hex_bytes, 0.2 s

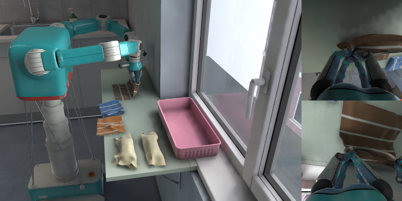R -100 660 1513, -3 100 7, 34 -6 94, 0, tips 0 -4 123, 4 0 127, 0 7 127, -10 0 127. L -129 662 1667, -2 100 -7, 82 -3 -58, 2, tips 0 9 124, 8 0 123, 0 -7 123, -9 0 123. Base. Camera 768, 0 47 88, 100 1 0

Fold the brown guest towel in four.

77684C82D7E17E97FDFFF80080080080080080080080080080080080087887282A7E0812804FFF800800800800800800800800800800800800800800800
